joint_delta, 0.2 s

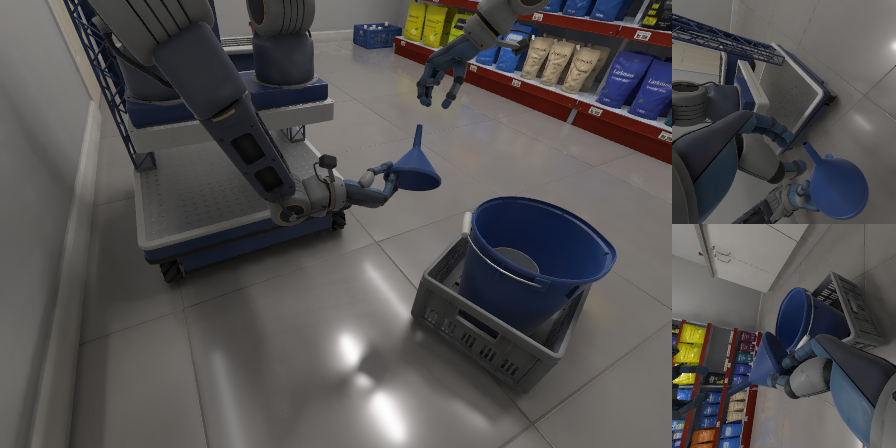R joints 1 77 25 110 -76 -64 119, 563 217 410, -38 87 32, 67 50 -55, 0, tips 13 32 104, 16 43 106, 4 43 104, -11 43 102. L joints 10 40 -37 105 23 80 124, 517 338 512, 25 -36 -90, 96 24 17, 29, tips 13 -18 104, 20 -60 105, 5 -60 105, -9 -34 55. Torso joints 105. Camera 1003 -139 735, -67 36 -65, 45 89 3

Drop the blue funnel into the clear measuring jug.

R489478485474475512462500t502520491i500486494m500497499r501497499 L497514521468480487450502t500501500i500499500m500500500r500500500
